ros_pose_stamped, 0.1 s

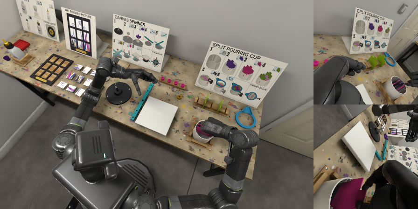R 543 -284 144, 37 11 -92, -18 98 5, 12, tips 15 26 124, 15 62 125, 6 45 63, -10 43 56, -22 41 51. L 527 66 264, -18 -87 -46, -98 13 13, 96, tips 15 12 123, 21 -106 124, 4 -106 125, -13 -107 122, -28 -104 102. Camera 194 -228 899, 38 28 -88, 56 -83 -2
right_pose: {position: {x: 0.5435, y: -0.2836, z: 0.1440}, orientation: {x: -0.085, y: 0.977, z: 0.042, w: 0.192}}
right_gripper: {position: 0.0123}
right_thumb: {thumb_x: 0.0152, thumb_y: 0.0263, thumb_z: 0.1242}
right_index: {index_x: 0.0153, index_y: 0.0622, index_z: 0.1255}
right_middle: {middle_x: 0.0065, middle_y: 0.0450, middle_z: 0.0629}
right_ring: {ring_x: -0.0104, ring_y: 0.0426, ring_z: 0.0561}
right_little: {little_x: -0.0217, little_y: 0.0413, little_z: 0.0510}
left_pose: {position: {x: 0.5271, y: 0.0657, z: 0.2636}, orientation: {x: 0.587, y: -0.622, z: 0.296, w: 0.424}}
left_gripper: {position: 0.0960}
left_thumb: {thumb_x: 0.0150, thumb_y: 0.0119, thumb_z: 0.1231}
left_index: {index_x: 0.0211, index_y: -0.1056, index_z: 0.1242}
left_middle: {middle_x: 0.0040, middle_y: -0.1062, middle_z: 0.1253}
left_ring: {ring_x: -0.0126, ring_y: -0.1069, ring_z: 0.1215}
left_little: {little_x: -0.0281, little_y: -0.1044, little_z: 0.1022}

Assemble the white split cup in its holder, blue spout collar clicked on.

right_pose: {position: {x: 0.5430, y: -0.2842, z: 0.1141}, orientation: {x: -0.081, y: 0.976, z: 0.042, w: 0.198}}
right_gripper: {position: 0.0000}
right_thumb: {thumb_x: 0.0157, thumb_y: 0.0382, thumb_z: 0.1212}
right_index: {index_x: 0.0171, index_y: 0.0515, index_z: 0.1224}
right_middle: {middle_x: 0.0064, middle_y: 0.0451, middle_z: 0.0628}
right_ring: {ring_x: -0.0106, ring_y: 0.0430, ring_z: 0.0560}
right_little: {little_x: -0.0210, little_y: 0.0405, little_z: 0.0516}
left_pose: {position: {x: 0.5271, y: 0.0656, z: 0.2637}, orientation: {x: 0.587, y: -0.622, z: 0.297, w: 0.424}}
